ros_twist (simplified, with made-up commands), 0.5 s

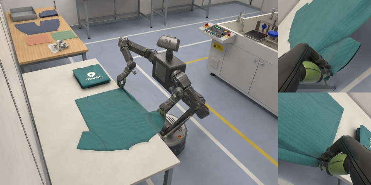R 415 -127 33, -1 0 -100, 100 0 -1, 0, tips 16 41 125, 21 53 127, 4 51 125, -12 47 122, -27 49 110. L 290 374 42, -1 0 -100, -99 17 1, 0, tips 14 -41 125, 21 -53 126, 3 -50 125, -13 -47 122, -28 -49 110. Base. Camera 1151 1545 1274, -39 -71 -58, -88 47 2

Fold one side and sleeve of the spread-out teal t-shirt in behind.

right_twist: {linear: {x: 0.017, y: -0.001, z: 0.029}, angular: {x: 0.00, y: 0.13, z: 0.00}}
right_gripper: {position: 0.000}
right_thumb: {thumb_x: 0.000, thumb_y: 0.000, thumb_z: 0.000}
right_index: {index_x: 0.000, index_y: 0.000, index_z: 0.000}
right_middle: {middle_x: 0.000, middle_y: 0.000, middle_z: 0.000}
right_ring: {ring_x: 0.000, ring_y: 0.000, ring_z: 0.000}
right_little: {little_x: 0.000, little_y: 0.000, little_z: 0.000}
left_twist: {linear: {x: 0.056, y: -0.002, z: 0.104}, angular: {x: 0.00, y: 0.02, z: 0.09}}
left_gripper: {position: 0.000}
left_thumb: {thumb_x: 0.000, thumb_y: 0.000, thumb_z: 0.000}
left_index: {index_x: 0.000, index_y: 0.000, index_z: 0.000}
left_middle: {middle_x: 0.000, middle_y: 0.000, middle_z: 0.000}
left_ring: {ring_x: 0.000, ring_y: 0.000, ring_z: 0.000}
left_little: {little_x: 0.000, little_y: 0.000, little_z: 0.000}
cmd_vel: {linear: {x: 0.000, y: 0.000}, angular: {z: 0.000}}
